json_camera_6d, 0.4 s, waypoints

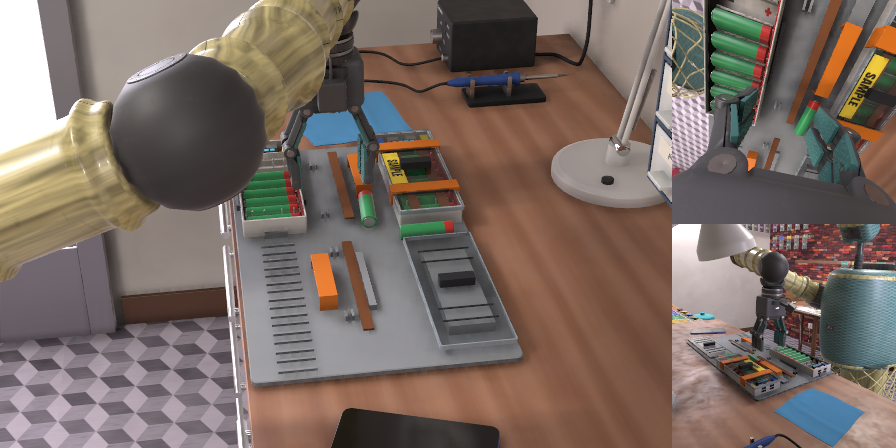R -7 -68 1372, 2 88 48, 99 -8 10, 73. Camera 713, -2 -86 -51
{"arm": {"position": [-0.007, -0.068, 1.372], "rotation": [-0.129, -0.472, 0.872, 0.991, -0.083, 0.101], "gripper": 0.073}}

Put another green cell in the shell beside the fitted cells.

{"arm": {"position": [0.100, -0.030, 1.312], "rotation": [-0.131, -0.424, 0.896, 0.991, -0.088, 0.103], "gripper": 0.073}}
